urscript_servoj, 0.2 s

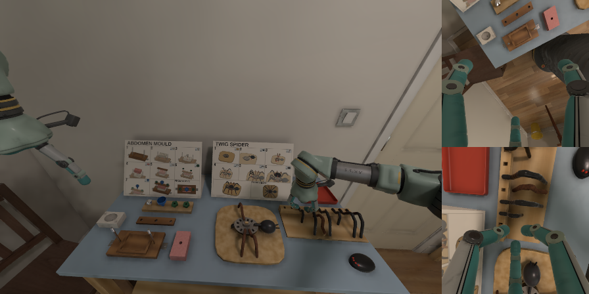R joints 94 48 -104 103 -138 104 51, 527 -327 123, 14 -26 -96, -87 43 -24, 23, tips 0 -20 147, 17 10 147, -17 10 146. L joints 147 66 -117 106 -116 140 -105, 368 400 397, 0 0 -100, 0 -100 0, 142, tips 0 82 147, 71 -41 147, -71 -41 147. Torso joints 369. Base. Camera 116 2 629, 87 1 -50, 1 -100 0
servoj([1.6435, 0.8433, -1.8156, 1.7936, -2.4101, 1.8210, 0.8918]) # right
rq_move(214) # right
set_thumb([0.000, -0.020, 0.147]) # right
set_index([0.017, 0.010, 0.147]) # right
set_middle([-0.017, 0.010, 0.146]) # right
servoj([2.5717, 1.1535, -2.0506, 1.8423, -2.0249, 2.4441, -1.8364]) # left
rq_move(0) # left
set_thumb([0.000, 0.082, 0.147]) # left
set_index([0.071, -0.041, 0.147]) # left
set_middle([-0.071, -0.041, 0.147]) # left
set_torso([0.369])
set_base([0.000, 0.000, 0.0000])

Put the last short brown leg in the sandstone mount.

servoj([1.6616, 1.0744, -1.8463, 1.8744, -2.3563, 1.5613, 0.4083]) # right
set_thumb([0.000, -0.020, 0.146]) # right
set_index([0.017, 0.010, 0.146]) # right
set_middle([-0.017, 0.009, 0.146]) # right
